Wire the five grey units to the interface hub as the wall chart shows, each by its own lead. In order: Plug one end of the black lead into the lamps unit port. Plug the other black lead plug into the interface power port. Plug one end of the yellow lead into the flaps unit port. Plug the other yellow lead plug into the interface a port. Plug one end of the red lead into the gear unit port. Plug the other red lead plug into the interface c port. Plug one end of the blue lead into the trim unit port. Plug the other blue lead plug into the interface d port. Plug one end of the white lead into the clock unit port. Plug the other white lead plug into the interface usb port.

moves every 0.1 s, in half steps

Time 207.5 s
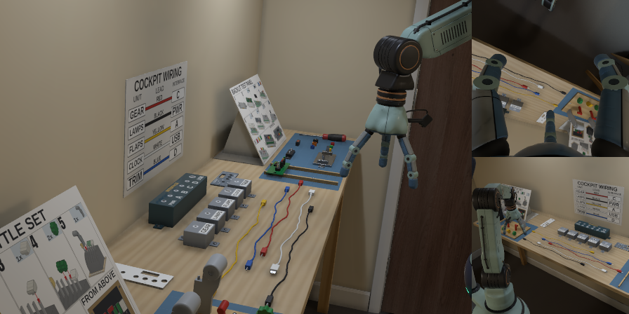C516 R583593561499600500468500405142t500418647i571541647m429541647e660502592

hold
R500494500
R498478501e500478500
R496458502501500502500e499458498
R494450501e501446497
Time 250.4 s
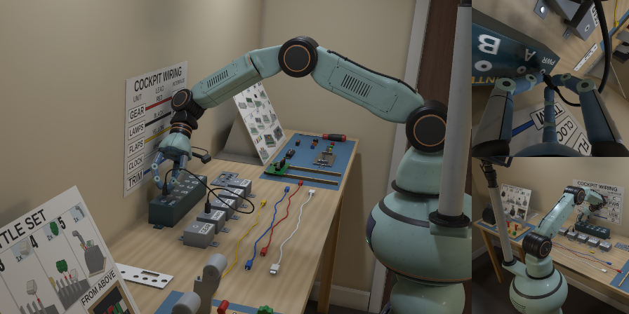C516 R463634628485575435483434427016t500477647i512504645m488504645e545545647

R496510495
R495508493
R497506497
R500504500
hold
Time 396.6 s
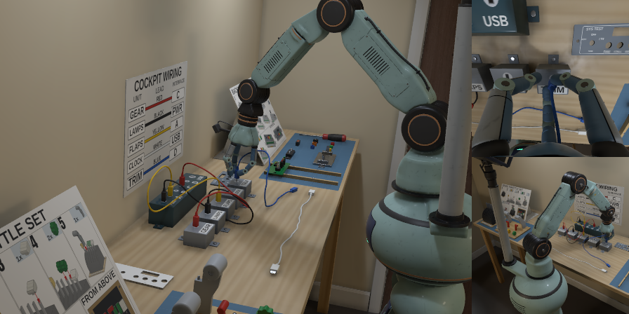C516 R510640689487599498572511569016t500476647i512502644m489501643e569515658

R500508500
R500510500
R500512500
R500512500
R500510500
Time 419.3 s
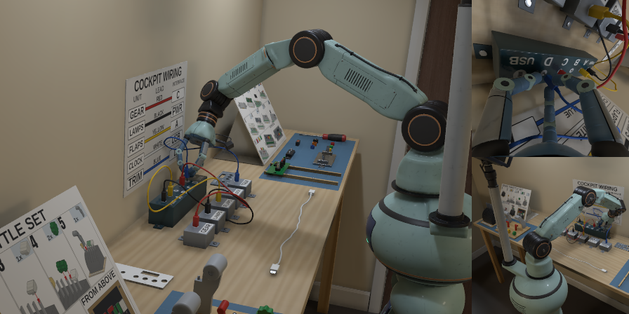C516 R475635670474580445464439429017t500476646i512505645m488505645e554541666

hold
R500502500
hold
hold
R499502498512498493500
R499500496525498486500
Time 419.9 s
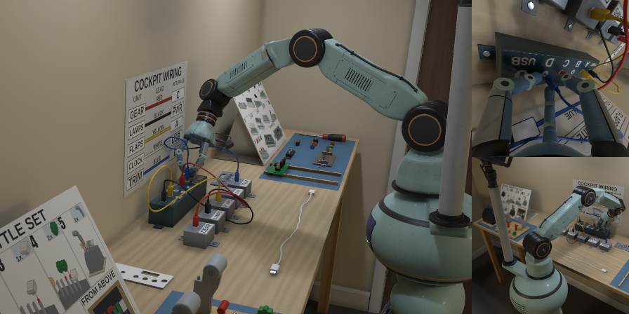C516 R475635671478583450462445426018t500476646i512505645m488505645e554540665

R499498496530498484500
R499500496530498484500
R497500499530498484500
R499500496532498483500
R499500496532498483500
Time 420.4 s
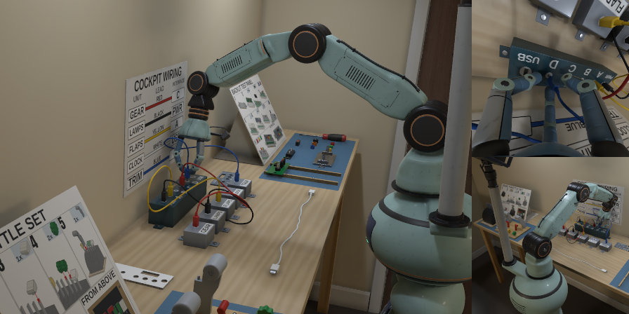C516 R475635671490595472458470414018t500476646i512505645m488505645e552536656

R499502496532498483500
R499502496532498483500
R499502496528498484500
R499502496518498491500
R500504500
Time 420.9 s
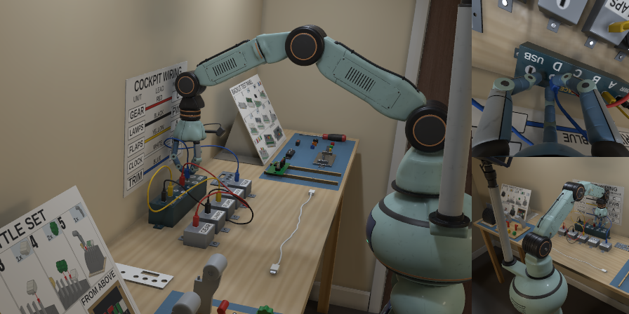C516 R475635670503600496457498410018t500476646i512505645m488505645e549537648

R500506500502500499500
R499506498
hold
hold
hold
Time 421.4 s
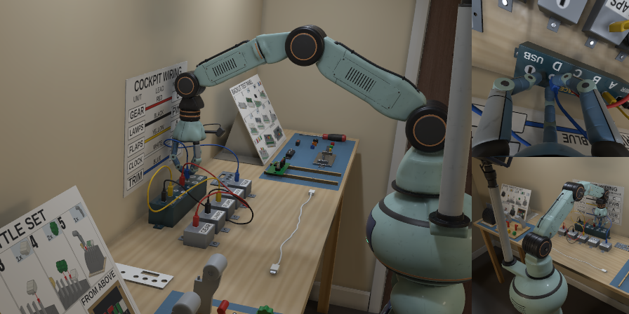C516 R475635670503600497457498410018t500476646i512505645m488505645e548537648

hold
Ri490496497m511495496
Ri484493490m516493490
hold
Ri484496490m515496491
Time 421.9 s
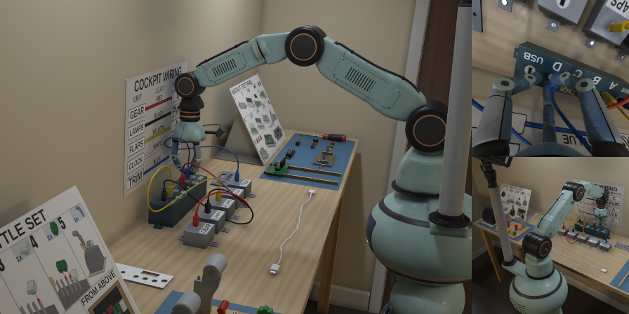C516 R475635670503600497457498410016t500476646i512501644m489501644e548537648

Ri484499492m514499493
hold
hold
hold
hold
R500502500504500499500
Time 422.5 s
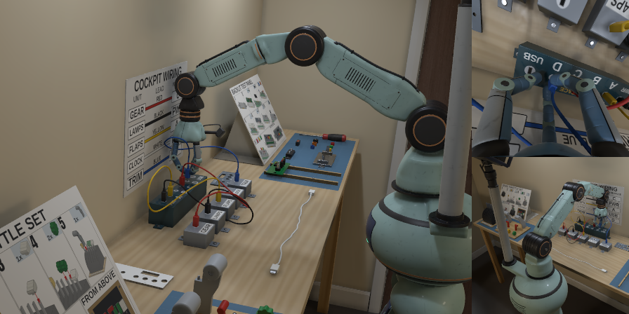C516 R475635670503600497457499410016t500476646i512501644m488501644e548537648

R499502498506500498500
R499504496
R499506498
R500508500
R500512500
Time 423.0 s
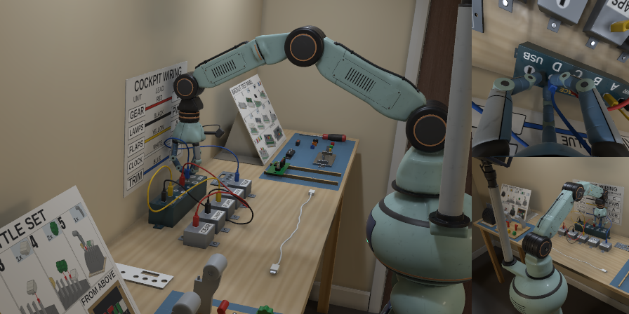C516 R475636670504600499457501410016t500476646i512501644m489501644e548537647

R500512500
R500510500
R500512500
R500512500
R499514498
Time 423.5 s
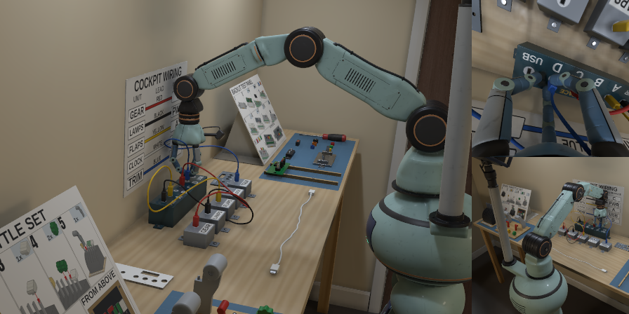C516 R474637670504600499457501410016t500476646i512501643m489501643e548538647

R499516498
R500516500
R500518500
R499518498
R499516498
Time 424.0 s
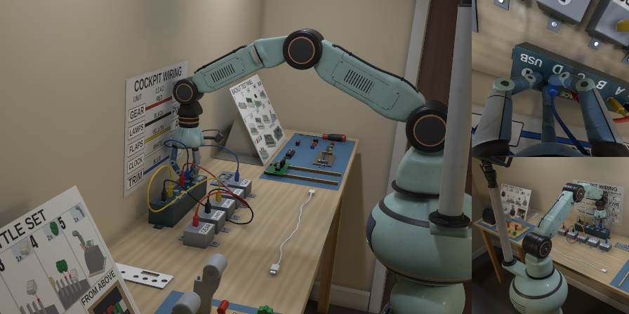C516 R474639670504600499457501410016t500476646i512500643m488500643e547539647

R499510498
R499510498
R499510498
hold
hold
R499508498t500500501
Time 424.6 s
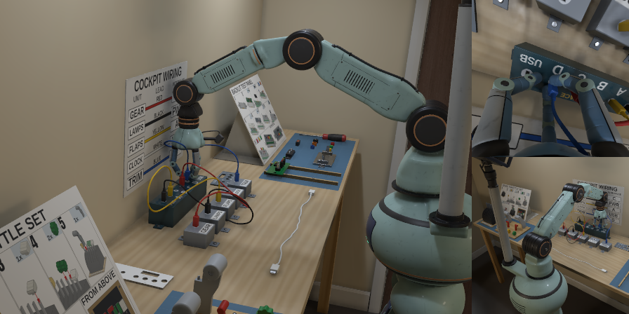C516 R474640670504600500457501410014t500476646i511501643m489500643e547540647

hold
hold
hold
hold
hold
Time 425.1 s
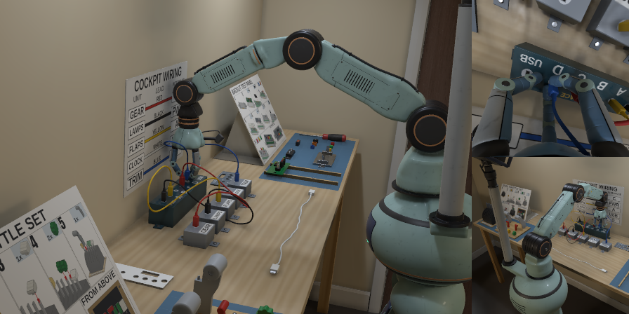C516 R474640670504600500457501410013t500476647i510501643m490501643e547540647

hold
hold
hold
R500512500499500498500
R498514501499500496500
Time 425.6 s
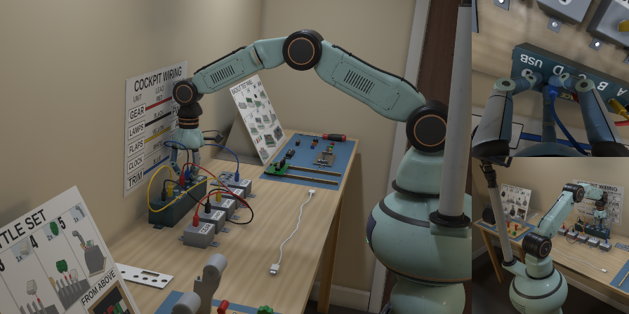C516 R474640670504600500457502410013t500477646i510501643m490500643e547540647

R498516501
R500520500
R499522498t500498500
R499524498t500496501
Rt500495501
Rt500495502
hold
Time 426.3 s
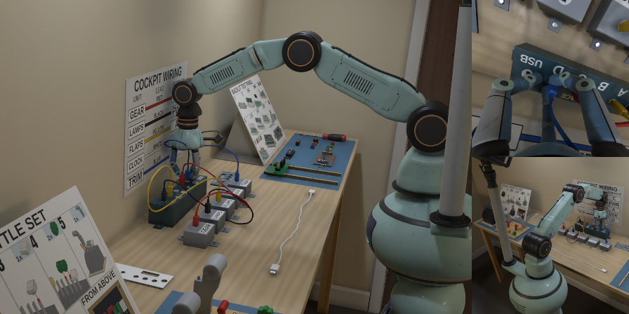C516 R474640670505600500457502410015t500476645i512500643m489500643e546541647

Rt500495503
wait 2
R499512498t500499500i492499497m507500497
R499502498t500500499i499500500m501500500
R500500500t500498499i502501500m498501500
Rt500496500i503503500m497503500
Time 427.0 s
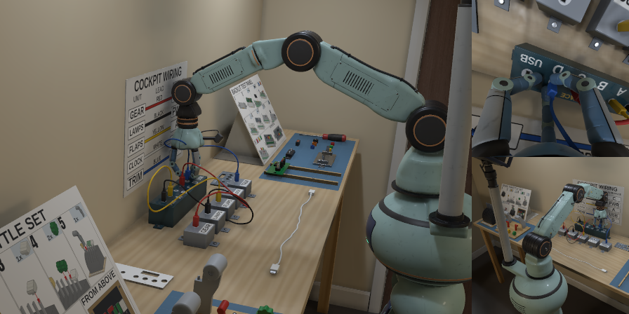C516 R474640670505600499457502410018t500475645i514500643m487500643e546541647

Rt500492501i511509501m488510501
Rt500496501i514513502m485513502
Ri510511503m489512503
R500498500i505507502
R500496500m499504502
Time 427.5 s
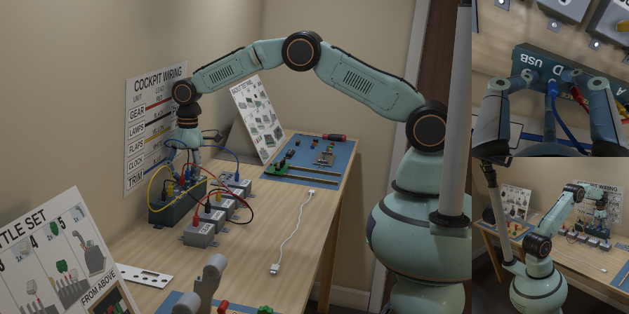C516 R474639670505600499457502410042t500470646i526513646m474513646e547541647

Ri500502501m499503502
R500498500m500501501
hold
hold
hold
R499486498499500503500t500509501i495497500m505497500
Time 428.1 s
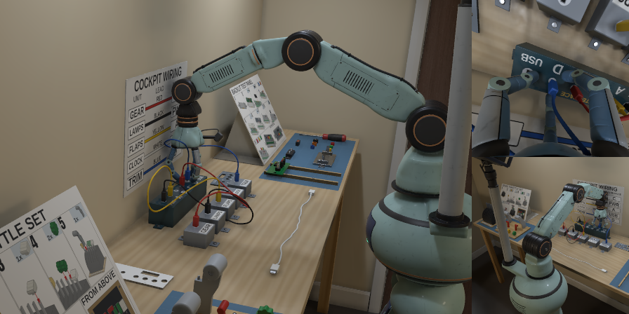C516 R474639670505600499457502410044t500470646i526515647m474515647e547540647

R500470496500500506500
R502468495502500506500t500505500m505497500
R500474496502500506500t500503500i495497500m505497500
R499482496t500505498i495497498m506497498
R499488498t500502500i497498500m503498500
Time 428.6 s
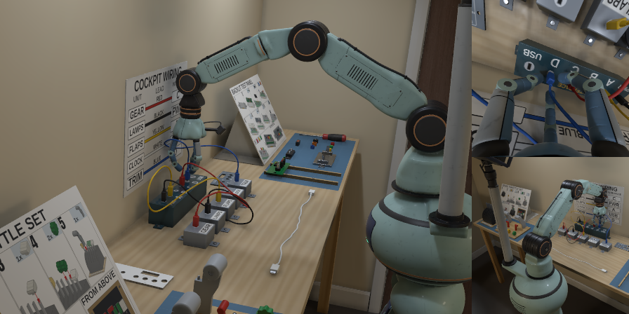C516 R474632669500600500457500410027t500479647i519511647m481511647e550534646

hold
R500498500
Rt500499500
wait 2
Rt500505500i495497500m505497500
R502502499
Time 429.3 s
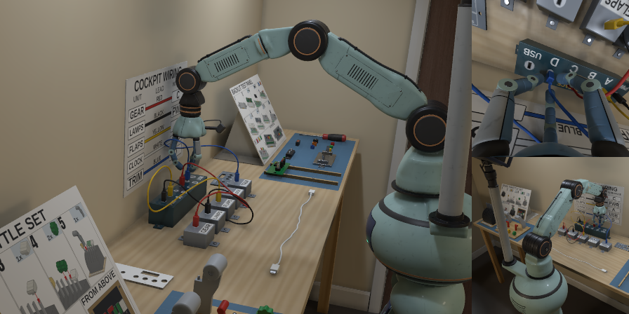C516 R474631669501600500457500410023t500480646i517510647m483510647e550533646

Ri495497500m505497500
Rt500505500i495497499m506497499
Rt500505500i495497499m505497499
Rt500505500i496498500
Rt500502499i496498498m504498498
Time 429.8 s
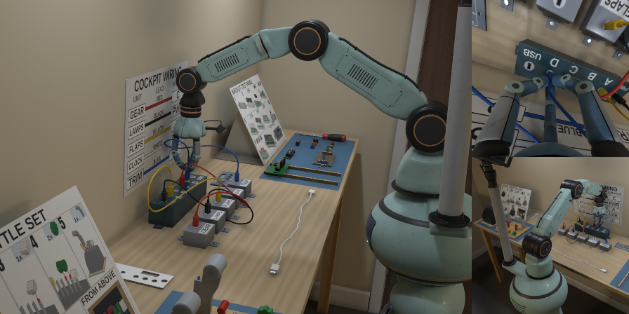C516 R474631669501600500457500410006t500489647i510505646m490505646e550533646

Rt500508496i490494494m511494494
R500502500t500502499i498499499m502499499
R499504503t500505498i495497497m505497497
R499506503t500507497i491495495m509495495
R500510500t500509496i489494494m511494494
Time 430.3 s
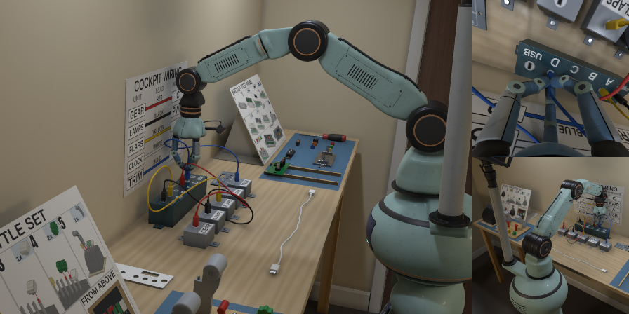C516 R474632669500600500457500410002t500491646i507504645m492505645e550534646

R500514500i489493493m511493493
R502518499500500500500t500510495i488493493m512493493
R502522499t500509495
R500526500
R500524500
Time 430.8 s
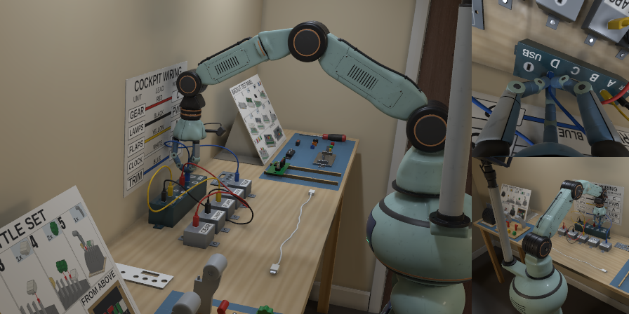C516 R474633669500600500457500410001t500491645i507504645m493505645e549534646

R500524500
Rt500510495i487493492m513492492
Rt500511495i487492492m514492492
Rt500511494i486492491m514492491
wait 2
R500514500t500506497i491495495m509495495
R500502500t500497500i502501500m499500500
R501494502t500491502i509505502m492504502
R502488506t500490502i510506502m491505502
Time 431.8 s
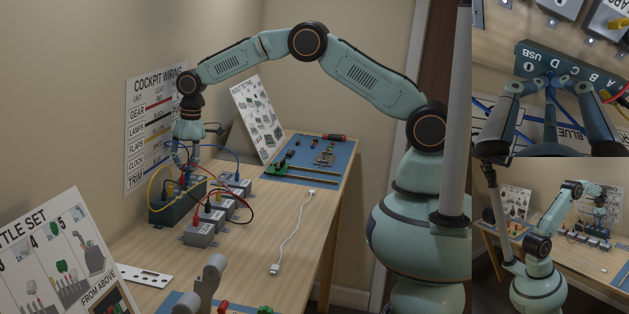C516 R474633669500600500457500410006t500488645i509505645m491505645e550534646

R503482507i509505502m491505502
R502482506i504502501m496503501
R499488503t500499500m499501500
hold
hold
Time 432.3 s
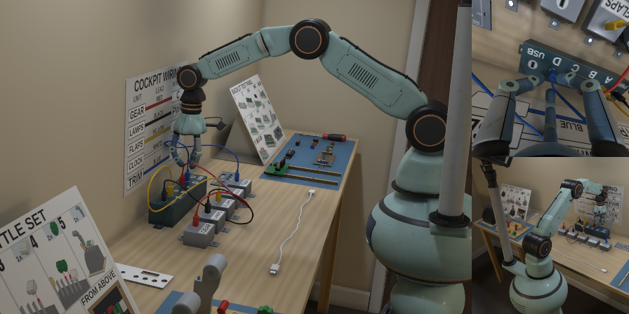C516 R474629670500600500457500410023t500481647i517510647m483510647e551532646

hold
hold
R516458507t500497500i502501500m497501500
R529414512
R533396508m498501500
R531412496498504501500
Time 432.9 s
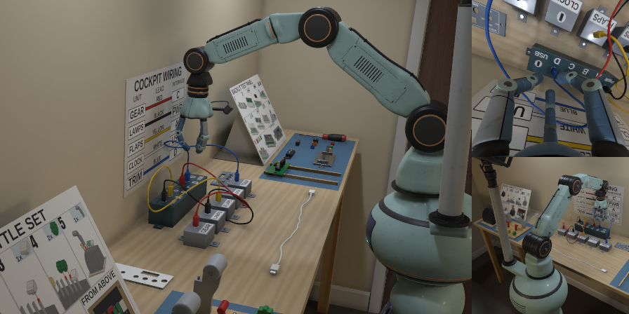C516 R479615672500600500457500410027t500478647i519510647m481510647e557523646

R523440488496514500500
R517472484491524499500
R513494484489530500500
R512504482489534500500
R514510477489536500500
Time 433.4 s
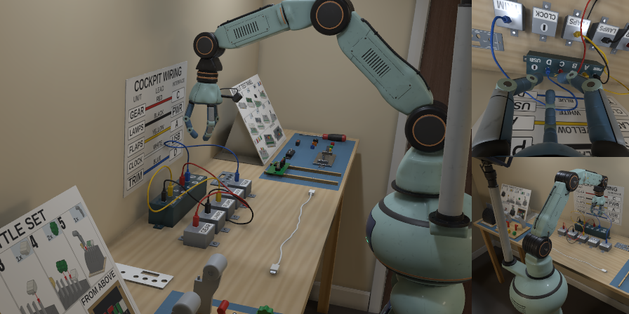C516 R484607667498600493438494422027t500478647i519511647m481511647e563516645

R517510474489536500500
R519510471488536498500
R520512470488536498500
R522514468488536496500
R523514465488534496500
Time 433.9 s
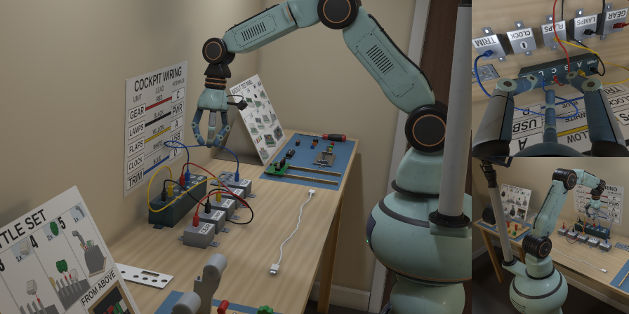C516 R488610660496599485417488445027t500478647i519511647m481511647e567512643

R524514463488534496500
R525514460487536494500
R527516459487536494500
R527516459487534494500
R528516457486534493500
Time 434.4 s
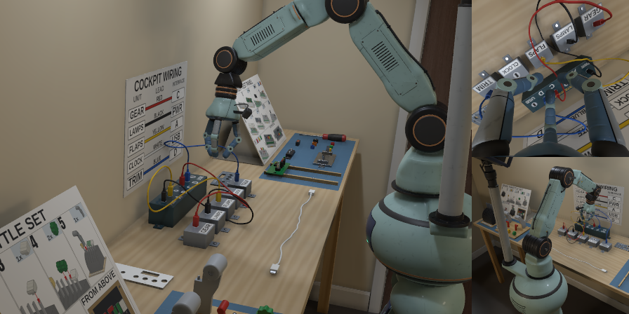C516 R496614648493596475403487480027t500478647i519511647m481511647e571508641

R528516457486534493500
R529516454486534493500
R531514453486534493500
R531510453486534491500
R530508451485534489500
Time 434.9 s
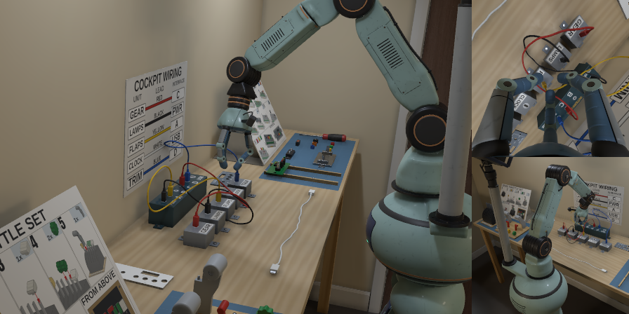C516 R504618635490593466401494514027t500478647i519511647m481511647e574504638

R530504451487532488500
R532502451487532488500
R532500451485532489500
R531500453485532489500
R531500453484532487500
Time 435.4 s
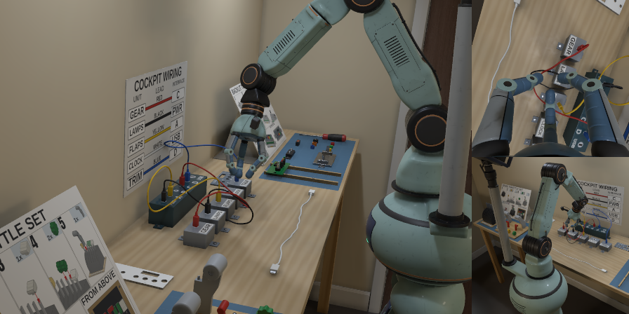C516 R512619621487589457410508543027t500478647i519511647m481511647e579500635

R530500451484530487500
R530502451485530484500
R529502454485532484500
R529502454483532485500
R530504456483528485500
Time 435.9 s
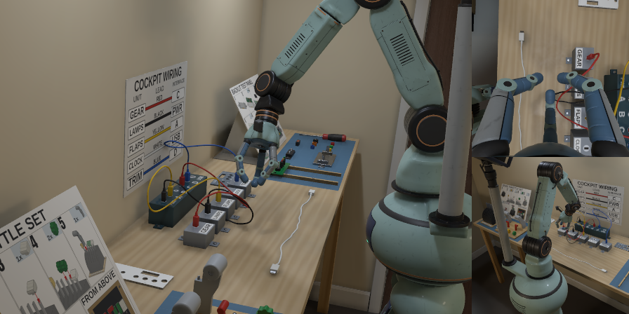C516 R520619608485585449429527565027t500478647i519511647m481511647e583498631

R528506457484528483500
R528508457484530483500
R527508459483528483500
R525512460483528483500
R524516463484528481500
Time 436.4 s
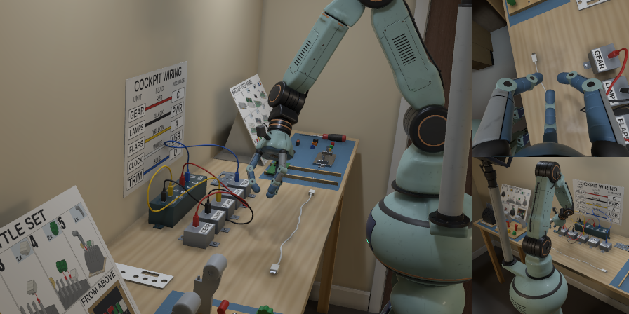C516 R527621596483579441454547576027t500478647i519511647m481511647e583497629

R523518465484528481500
R523520465484526481500
R522526468483526479500
R519530471483526479500
R517532472483526479500
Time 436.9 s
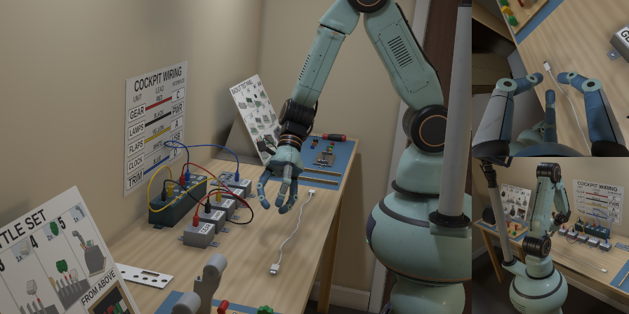C516 R533627587481573434484564575027t500478647i519511647m481511647e577501627

R516538474483526479500
R515542479483524479500
R511542485484522483500
R508536488487518484500
R507526491491512488500
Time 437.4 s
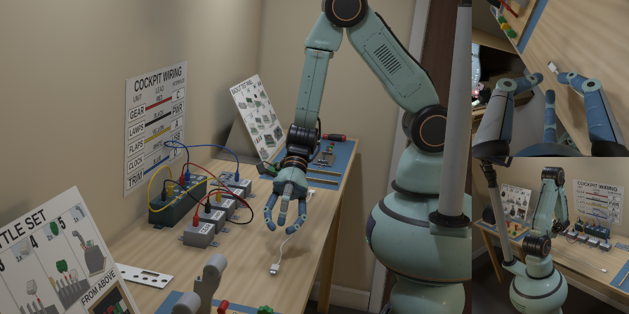C516 R536638581479566428513575565027t500478647i519511647m481511647e565511627

R504516494495508493500
R503508497497506497500
R501504497497502499500
hold
R500500500
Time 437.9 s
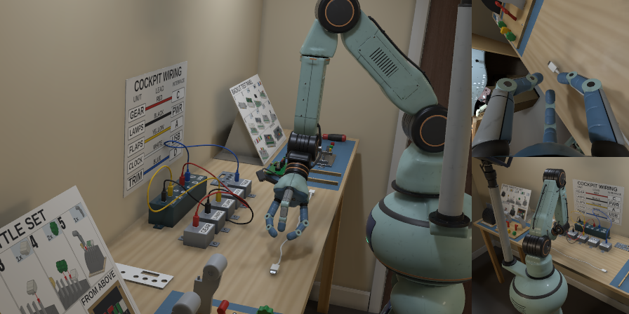C516 R537640580479564426518577562027t500478647i519511647m481511647e562513627

hold
hold
R496518478
R490536454
R489544444
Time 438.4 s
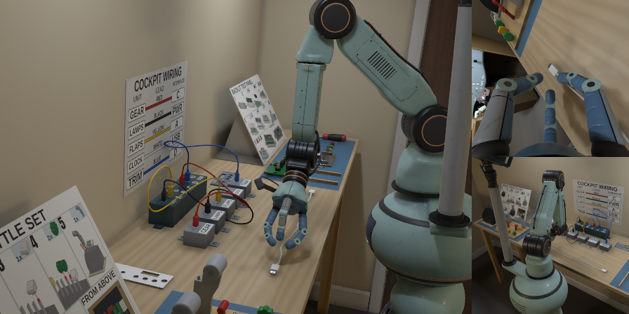C516 R535645574479564426518577562027t500478647i519511647m481511647e559517623

R487542447
R491536461
R494530474
R497526488
R499522496
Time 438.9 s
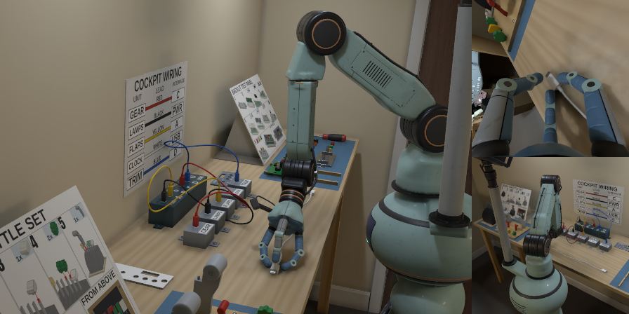C516 R534654566479564426518577562027t500478647i519510647m481510646e552526615

R500512500
hold
Ri500504501m499504501
R499504498m499505501
Ri500505501
Ri501506501m499506502
Ri501507501m499507502
hold
Rt500499500i491498501m509498501
Ri487495496m513495496
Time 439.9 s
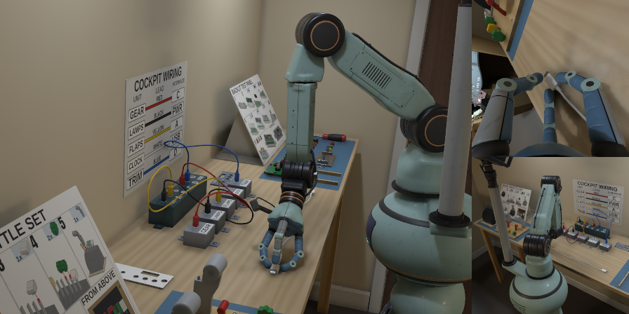C516 R534654566479564426517577562025t500478647i518508646m482508646e551527615

Ri488496496m512496496
Ri492500497m508500497
Ri492502498m508502498
hold
hold
hold
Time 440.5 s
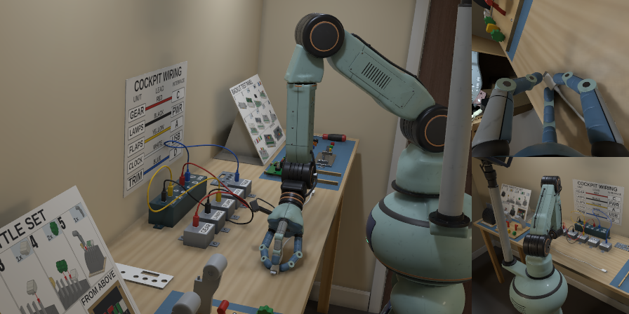C516 R534655566479564426517577562020t500477647i515505646m485505646e551527615

hold
hold
R501472502502500499500
R500438506506500498500
R501412514511500496500
R502404521517500493500
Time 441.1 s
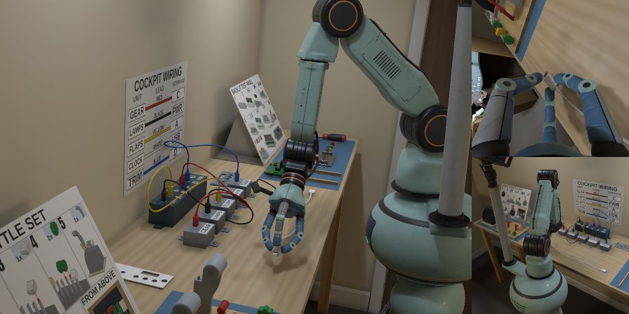C516 R534641568480569430519573566021t500477647i515507647m485507647e560515616

R500400532523500493500
R498402544527498491500
R500412558530498490500
R497420574535500490500
R496438586537500490500
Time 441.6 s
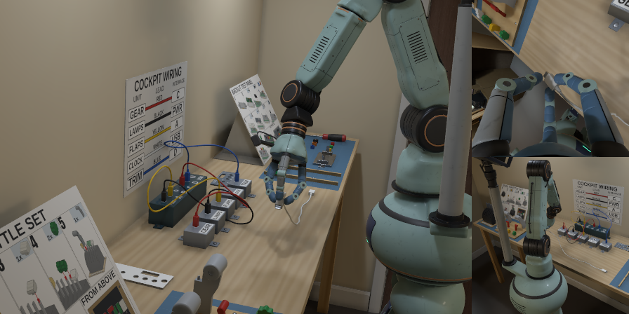C516 R534619582485584448523554581021t500477647i515507647m485507647e590493621

R495454597539500489500
R494470604539500489500
R494480608539500489500
R495490607536500488500
R496496609536500488500
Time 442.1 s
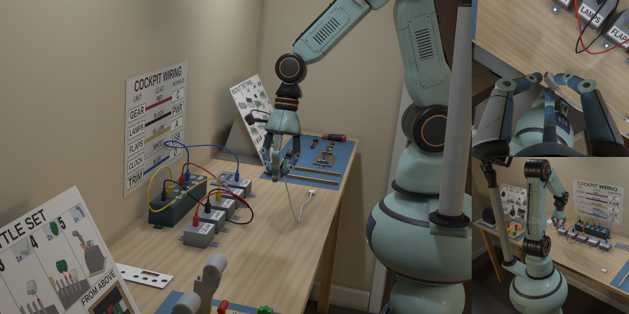C516 R533611610493597479527522594021t500477647i515507647m485507647e600490625

R489500608537500490500
R482502606537498490500
R470504602539498489500
R460506600540500488500
R448510592540500488500
